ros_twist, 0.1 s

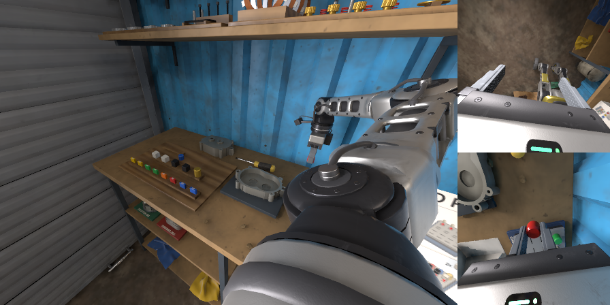R 104 -729 128, -1 0 -100, -1 -100 0, 26. L 340 300 354, 0 0 -100, 0 -100 0, 110. Base. Head -58 32. Camera 88 -76 507, 45 -72 -53, -85 -53 0

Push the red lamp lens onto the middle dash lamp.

right_twist: {linear: {x: 0.000, y: 0.000, z: 0.000}, angular: {x: 0.00, y: 0.00, z: 0.00}}
right_gripper: {position: 0.000}
left_twist: {linear: {x: 0.000, y: 0.000, z: 0.000}, angular: {x: 0.00, y: 0.00, z: 0.00}}
left_gripper: {position: 0.110}
cmd_vel: {linear: {x: -0.132, y: 0.000}, angular: {z: -0.01}}
head: {pan: 0.00, tilt: 0.00}
